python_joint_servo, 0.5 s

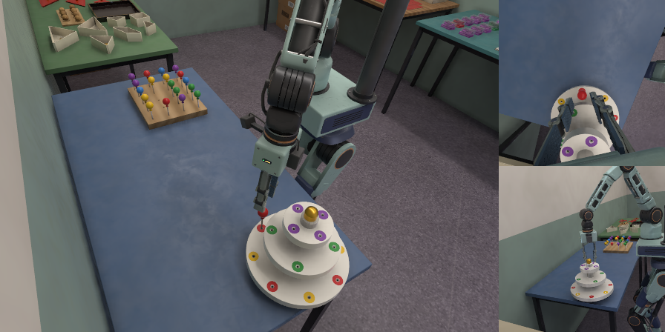R joints -46 25 -4 115 -2 40 102, 356 288 164, 3 -3 -100, -85 -53 -1, 40. Torso joints 381. Base. Camera 648 637 701, -40 -59 -70, -86 51 7
arm.servo_j([-0.805, 0.432, -0.062, 2.007, -0.030, 0.700, 1.785])
arm.gripper.move(0.040)
torso.move(0.381)
base.move(0.000, 0.000, 0.000)

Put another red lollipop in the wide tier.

arm.servo_j([-0.637, 0.246, -0.110, 2.176, -0.020, 0.715, 1.558])
